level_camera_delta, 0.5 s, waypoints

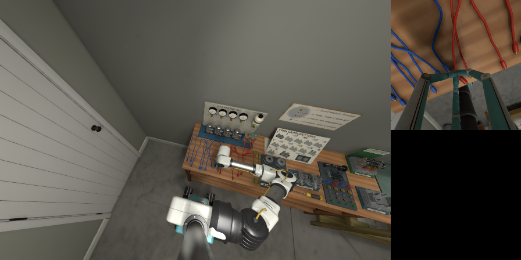R 189 1140 298, -2 100 -9, 35 -8 -93, 0, tips 0 -3 200, 9 5 200, -5 3 200. Base. Camera 1183, 0 86 51, 100 0 0

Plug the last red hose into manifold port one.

R513479508502523498543t500525488i465480481m531482482
